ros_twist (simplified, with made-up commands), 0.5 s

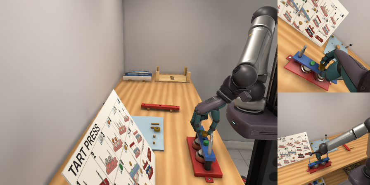R 362 357 107, 0 0 -100, 100 -1 0, 18, tips 15 29 124, 24 62 126, 6 62 125, -10 43 56, -22 42 51. Base. Camera 540 1051 488, 8 -94 -32, -100 -9 0

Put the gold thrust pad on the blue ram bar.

twist: {linear: {x: 0.000, y: 0.000, z: -0.024}, angular: {x: 0.00, y: 0.00, z: 0.00}}
gripper: {position: 0.003}
thumb: {thumb_x: 0.000, thumb_y: 0.000, thumb_z: 0.000}
index: {index_x: 0.000, index_y: 0.000, index_z: 0.000}
middle: {middle_x: 0.000, middle_y: 0.000, middle_z: 0.000}
ring: {ring_x: 0.000, ring_y: 0.000, ring_z: 0.000}
little: {little_x: 0.000, little_y: 0.000, little_z: 0.000}
cmd_vel: {linear: {x: 0.000, y: 0.000}, angular: {z: 0.000}}
